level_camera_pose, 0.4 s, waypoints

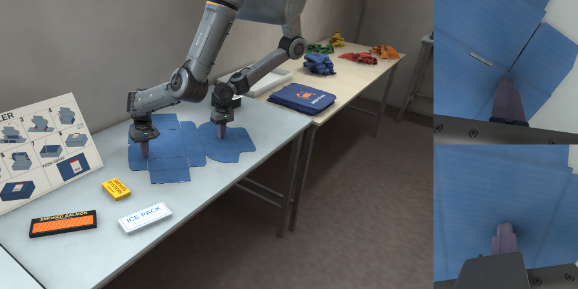R 61 803 1447, 0 100 0, 86 0 52, 0. L -251 803 1265, 0 100 0, -85 0 -52, 0. Base. Camera 818, 3 51 86, 100 -5 0
R515701612500600500586500552000 L437701566500600500415500448000 B500500500

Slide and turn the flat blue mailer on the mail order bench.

R509702623500600500562500579004 L454701551500600500440500420000
